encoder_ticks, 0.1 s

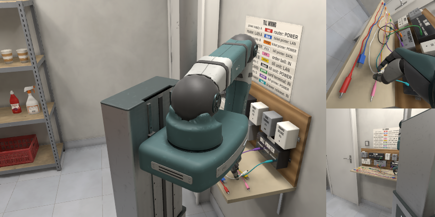R joints -93 75 119 -56 -31, 43 410 916, 30 15 -94, -45 89 0, 8, tips 16 31 124, 15 63 125, 6 43 75. Torso joints 936. Base. Camera 341 -522 1664, -53 74 -41, 82 57 -3
991,2904,3406,1413,1700,8,16,31,124,15,63,125,6,43,75,936,0,0,2048

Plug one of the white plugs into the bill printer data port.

987,2938,3374,1410,1698,8,16,30,124,15,63,125,6,43,75,936,0,0,2048
